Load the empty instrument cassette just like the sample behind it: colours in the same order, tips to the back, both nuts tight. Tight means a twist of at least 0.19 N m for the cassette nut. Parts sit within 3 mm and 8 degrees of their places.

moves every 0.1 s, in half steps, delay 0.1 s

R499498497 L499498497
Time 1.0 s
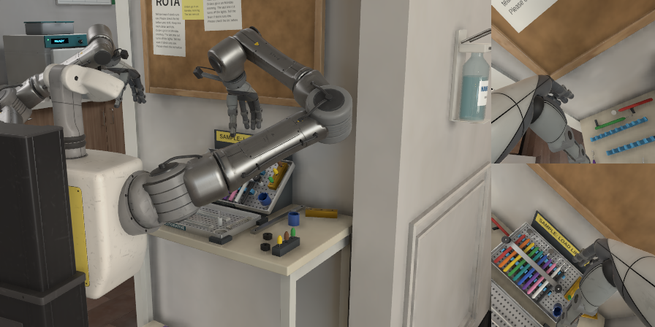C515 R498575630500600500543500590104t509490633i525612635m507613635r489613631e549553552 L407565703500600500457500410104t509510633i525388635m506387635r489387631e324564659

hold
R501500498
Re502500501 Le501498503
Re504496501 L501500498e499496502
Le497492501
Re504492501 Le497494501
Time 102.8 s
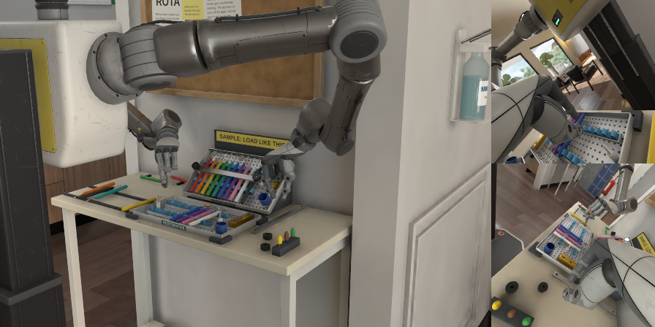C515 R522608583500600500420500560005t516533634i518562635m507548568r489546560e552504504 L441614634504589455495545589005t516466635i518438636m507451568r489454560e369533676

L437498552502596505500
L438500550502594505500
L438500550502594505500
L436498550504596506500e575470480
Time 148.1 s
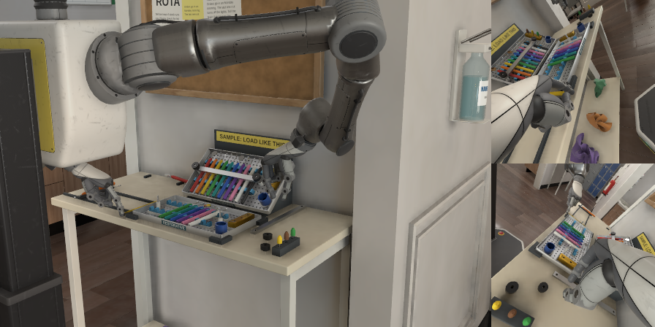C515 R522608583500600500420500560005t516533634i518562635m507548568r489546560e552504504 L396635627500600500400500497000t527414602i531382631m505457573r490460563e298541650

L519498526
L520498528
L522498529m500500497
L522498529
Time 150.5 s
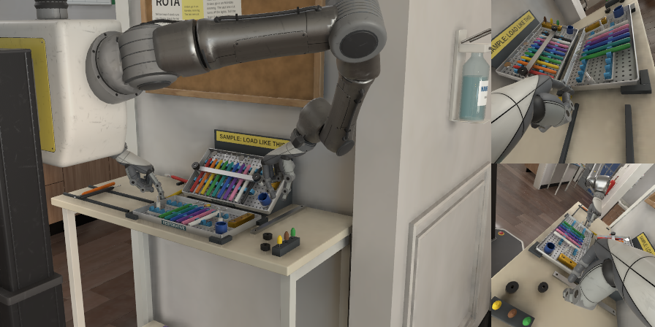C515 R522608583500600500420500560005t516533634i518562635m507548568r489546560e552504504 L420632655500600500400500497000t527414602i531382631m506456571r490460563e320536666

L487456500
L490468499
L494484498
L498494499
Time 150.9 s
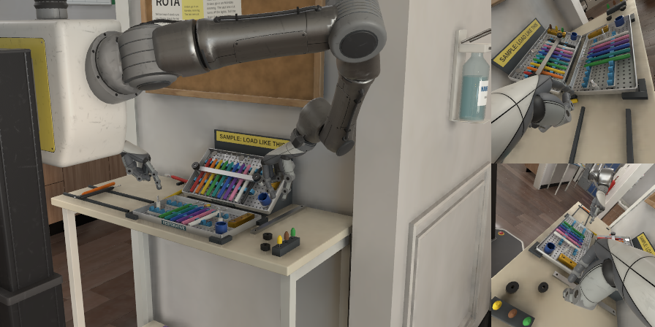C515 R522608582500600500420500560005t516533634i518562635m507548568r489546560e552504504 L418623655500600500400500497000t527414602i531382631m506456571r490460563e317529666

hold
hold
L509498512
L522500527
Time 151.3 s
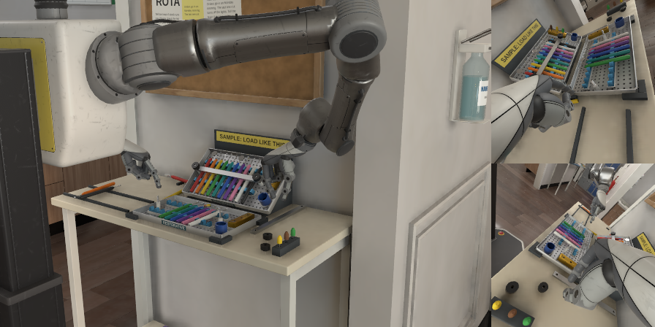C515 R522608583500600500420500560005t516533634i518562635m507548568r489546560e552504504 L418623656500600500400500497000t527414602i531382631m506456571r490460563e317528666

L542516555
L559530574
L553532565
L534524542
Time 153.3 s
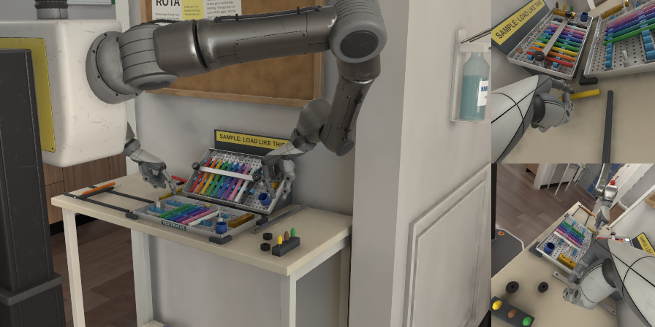C515 R522608582500600500420500560005t516533634i518562635m507548568r489546560e552504504 L426635674500600500400500497000t527414602i531381631m506456571r490460563e329534670

L488486504
L490472503
L488462504
L478456507
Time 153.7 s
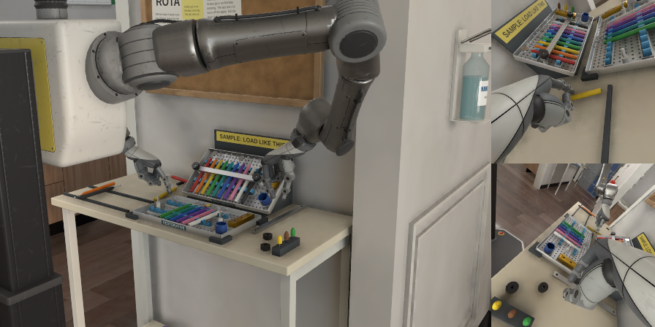C515 R522608583500600500420500560005t516533634i518562635m507548568r489546560e552504504 L423632676500600500400500497000t527414602i532381631m506456571r490460563e327530670

L474456508
L481472506
hold
hold
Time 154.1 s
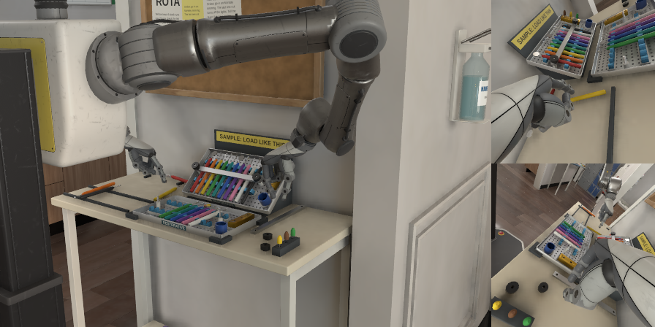C515 R522608582500600500420500560005t516533634i518562635m507548568r489546560e552504504 L418625678501600500400501497000t527414602i532381631m506456571r490460563e324521669

hold
L499498497i499500500
Lt498507509i497501501
Lt492531527i492503502m501499502r500499502
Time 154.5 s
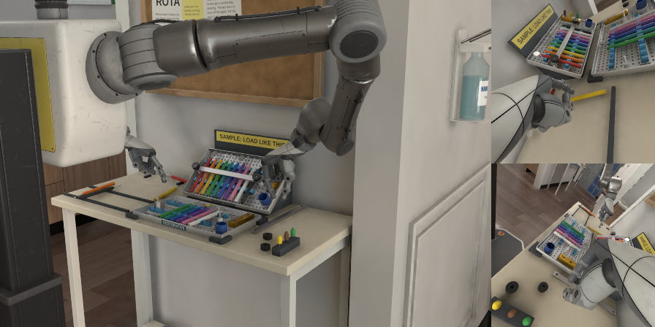C515 R522609583500600500420500560005t516533634i518562635m507548568r489546560e552504504 L419625678500600500400500497000t527414602i531381631m506456571r490460563e324521669

Lt488557533i492507503m501499504r500498504
Lt486575524i490507503m501497507r500498506
Lt490559508i493505502m500499506r500498506
Lt494538498i495501500m500498505
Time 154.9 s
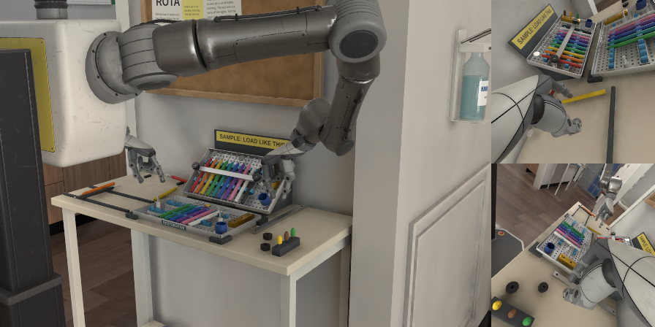C515 R522608583500600500420500560005t516533634i518562635m507548568r489546560e552504504 L418625678500600500400500497031t515468636i522386634m507455575r490458567e324521669

Lt497521496
hold
L499496497t500501499i499501500m500499501
L499486497t501494500i499503500
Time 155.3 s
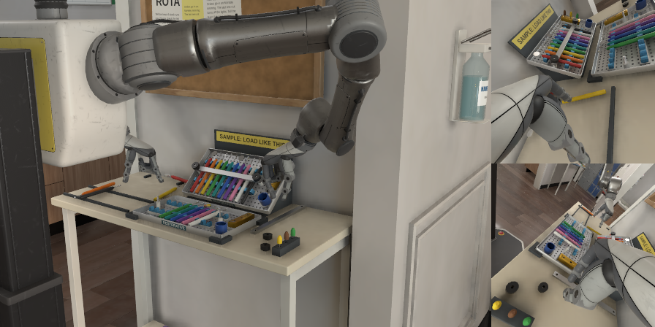C515 R522608583500600500420500560005t516533634i518562635m507548568r489546560e552504504 L418625678500600500400500497070t509508634i517392635m507453580r490457571e324521669

L499474497t501491500i499506499e509470503
L501462498t502490500i500506499e509460503
L503456499t501490500i500505499
L519468494496512501500t502490496i500506499
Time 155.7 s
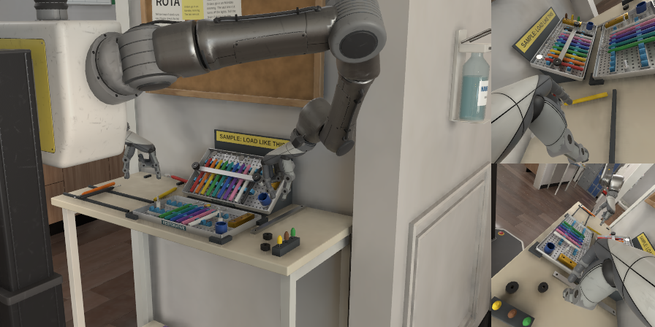C515 R522609583500600500420500560005t516533634i518562635m507548568r489546560e552504504 L419620678500600500400500497057t510499634i516400636m507453580r490457571e324516669

L540488489491526501500t502490493i500508496
L566502487487540502500t502490490i500510492
L580502490486548504500t502490492i500509490e719416528
L572516493488546504500t502490495i500509492e688468515
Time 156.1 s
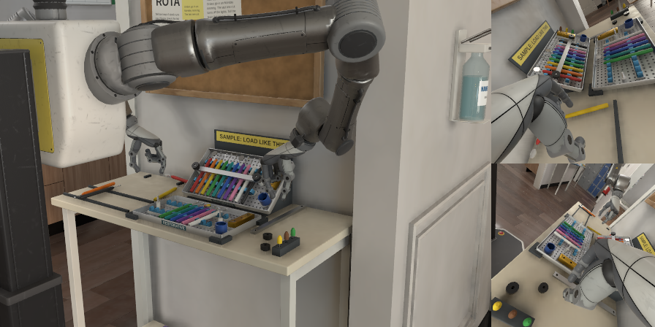C515 R521608582500600500420500560005t516533634i518562635m507548568r489546560e552504504 L426617675500600494401501514038t513486627i516411631m507453580r490457571e342504674

L549542487489536507500t502492498i501509496e626526508
L523552489492520504500i501510499e565556508
L506540494i501510500e528546505
L496522499t501498500i501505500e505532504
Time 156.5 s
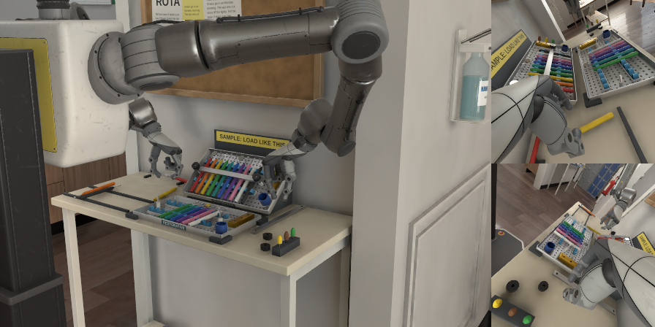C515 R522609582500600500420500560005t516533634i518562635m507548568r489546560e552504504 L438624674494599488408500538022t515475622i517423624m507453580r490457571e369503676

L496508499t501497500i501505500
hold
Lt501496500
Lt500499500i500501499
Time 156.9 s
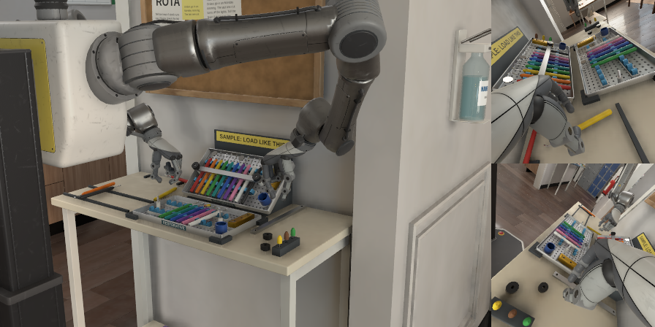C515 R522608582500600500420500560005t516533634i518562635m507548568r489546560e552504504 L437627674495599487408500539015t516473622i518430624m507453580r490457571e369507677

L498506499
L498514499t500498500
L499522497i500503500e501528503
L499524497t500495499i500506499m500500497r500499498e501532503
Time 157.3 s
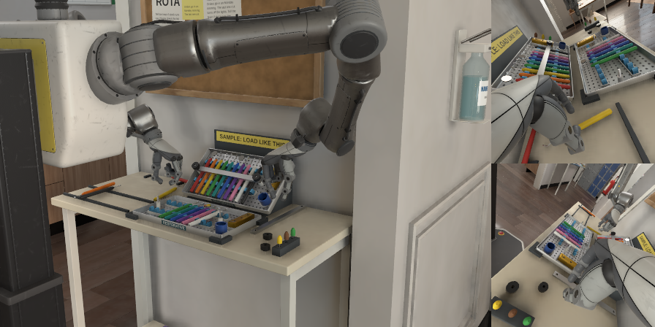C515 R522608582500600500420500560005t516533634i518562635m507548568r489546560e552504504 L438628674495599487408500538013t516471622i518430623m507453580r490457571e369508677

L498528499t500500501i500499500m500500499r500500499e501540503
L498532499t500499500m500500501r500500501e495544502
L496528499e495538502
L496518499e502524501
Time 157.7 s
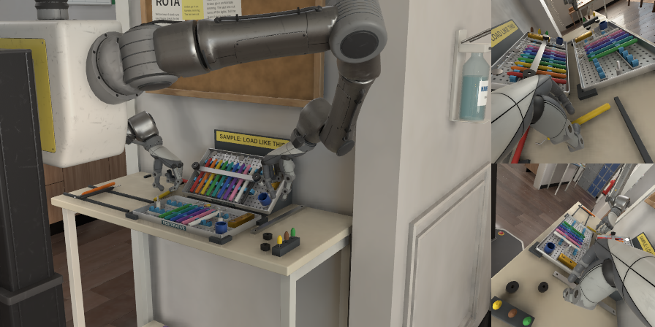C515 R522608582500600500420500560005t516533634i518562635m507548568r489546560e552504504 L438634674495599487408500539010t517468622i518431623m507453579r490457570e368515677

L498508499e506514502
Le506506500
Li499500501
L498500499500502500500
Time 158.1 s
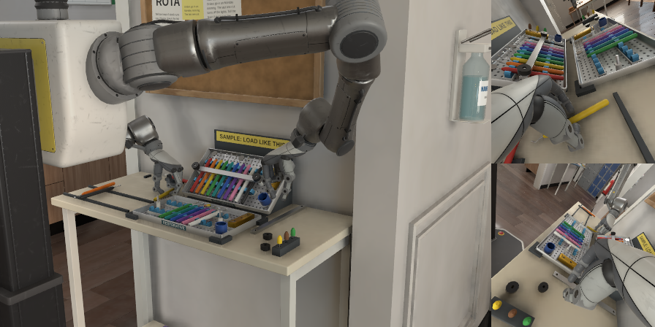C515 R522608582500600500420500560005t516533634i518562635m507548568r489546560e552504504 L438637674495599487408500538010t517468622i518430623m507453580r490457571e368518677

hold
hold
Li500500501
Lt500497500i500504500
Lt501496500
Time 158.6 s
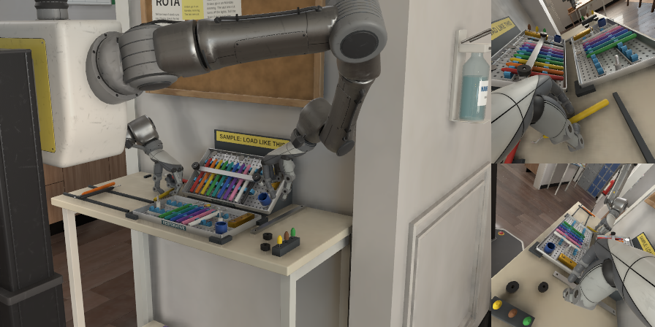C515 R522608582500600500420500560005t516533634i518562635m507548568r489546560e552504504 L438637674495599487408500539010t517468622i518431623m507453580r490457571e368518677

Lt501496500i501505500
Lt501496500i501504500
Lt500496501i500504501
Lt501496501i500504501
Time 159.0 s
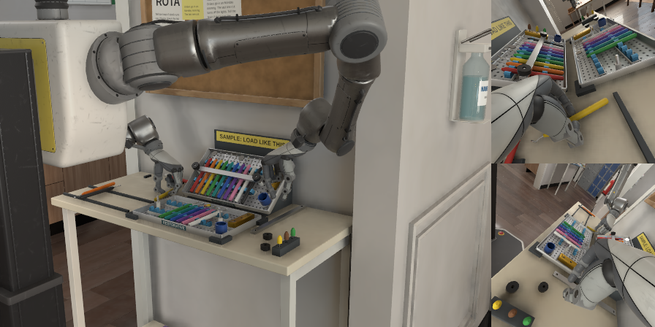C515 R522609582500600500420500560005t516533634i518562635m507548568r489546560e552504504 L438637674495599487408500539002t517463622i519436623m507453580r490457571e368518677

Lt500499500i499500500
Lt500497498i500503498m500500499r500500498
Lt500495497i501505497m500500496r500500497
Lt500495498r500500497
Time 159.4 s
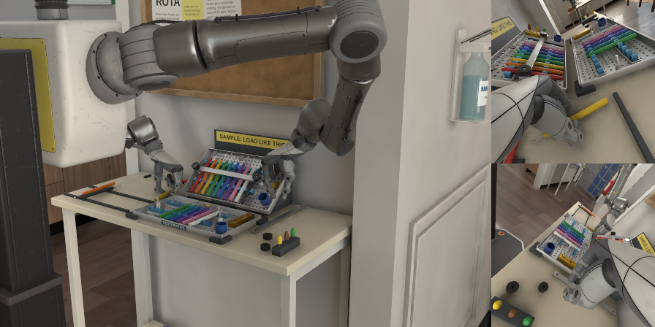C515 R522609582500600500420500560005t516533634i518562635m507548568r489546560e552504504 L438637674495599487408500539000t518461622i519437623m507453579r490456570e368518677

L499498497m500500497r500500497
L497496497t500495499m500500497r500500497
L498492499t500495499m500500497r500500497
L498486499t500495498m500500497r500500497
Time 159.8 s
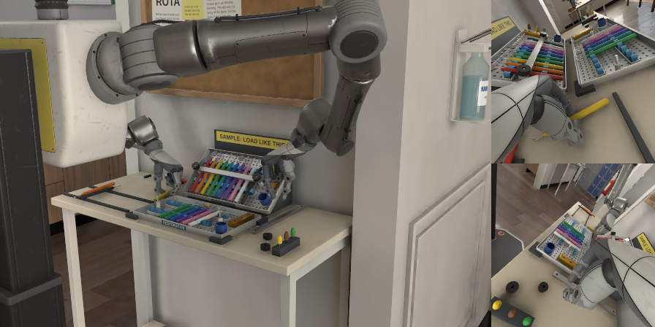C515 R522609582500600500420500560005t516533634i518562635m507548568r489546560e552504504 L437637673495599487408500539000t518461622i519437623m507453575r490456566e368518677

L498486499t500495498i501505498m500500497r500499497
L499488497
L494478494t500495499m500500497r500499497
L486460487500502500500e481474500
